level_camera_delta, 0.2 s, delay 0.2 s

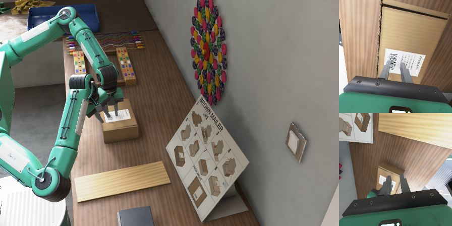R -236 951 1225, 28 92 26, -70 38 -61, 24. L -234 1070 1407, 3 100 1, 97 -3 26, 29. Base. Camera 1963, 2 60 80, 100 -3 0

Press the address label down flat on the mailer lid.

R500500500500500500500 L500504501499500500500 B500500500
